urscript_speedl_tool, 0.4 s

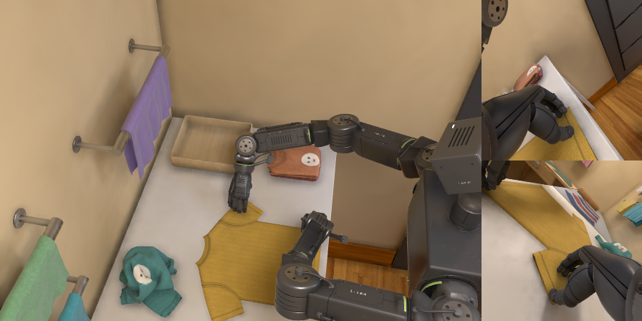R 12 1307 979, 0 100 0, -19 0 -98, 31, tips 12 18 104, 18 61 106, 3 61 105, -10 62 102, -23 63 91. L 233 1305 863, 0 100 0, -19 0 -98, 24, tips 13 -21 104, 18 -57 105, 3 -57 105, -10 -58 102, -23 -60 91. Base. Camera 2121, 0 75 67, 100 0 0

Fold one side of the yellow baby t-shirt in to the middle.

speedl(in_tool([0.000, 0.000, 0.000, 0.00, 0.00, 0.00]), a=5) # right
rq_move(150) # right
set_thumb([0.004, -0.002, 0.002]) # right
set_index([0.002, 0.003, -0.001]) # right
set_middle([0.000, 0.000, 0.000]) # right
set_ring([0.000, 0.000, 0.000]) # right
set_little([0.000, 0.000, 0.000]) # right
speedl(in_tool([0.001, 0.000, 0.011, 0.00, 0.00, 0.00]), a=5) # left
rq_move(180) # left
set_thumb([0.000, 0.000, 0.000]) # left
set_index([0.000, 0.000, 0.000]) # left
set_middle([0.000, 0.000, 0.000]) # left
set_ring([0.000, 0.000, 0.000]) # left
set_little([0.000, 0.000, 0.000]) # left
set_base([0.000, 0.000, 0.000])
